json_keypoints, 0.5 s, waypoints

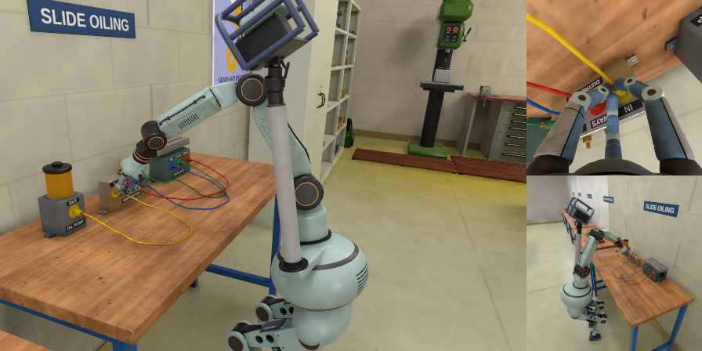R 514 300 84, 54 11 -84, 64 60 49, 7, tips 0 -11 150, 17 -1 146, -7 0 143. Base. Camera -528 1111 575, 48 -82 -32, -85 -52 5
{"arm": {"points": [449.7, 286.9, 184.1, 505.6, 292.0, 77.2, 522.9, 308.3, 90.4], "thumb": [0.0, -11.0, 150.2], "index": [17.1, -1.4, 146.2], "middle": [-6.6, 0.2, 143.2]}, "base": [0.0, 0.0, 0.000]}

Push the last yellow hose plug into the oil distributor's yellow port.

{"arm": {"points": [448.1, 285.1, 182.1, 507.6, 292.7, 77.7, 520.2, 304.6, 87.6], "thumb": [0.0, 11.4, 138.4], "index": [-5.5, -2.9, 136.1], "middle": [4.1, -2.5, 136.8]}, "base": [0.2, 0.1, 0.000]}
